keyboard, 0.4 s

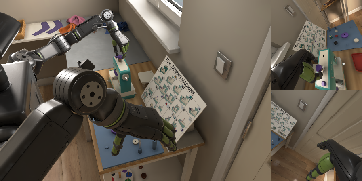R 7 419 314, 0 100 0, 96 0 29, 96, tips 15 -12 123, 21 106 124, 4 106 125, -13 107 122, -28 104 102. L -96 683 1123, 0 100 1, -74 -1 67, 21, tips 15 -22 124, 15 -71 125, 6 -44 71, -10 -40 62, -21 -39 57. Base. Camera 930, -1 64 77, 100 1 0

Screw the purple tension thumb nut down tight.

L> q26 x1 middle 0 0 1 ring 0 0 2 little 0 0 1
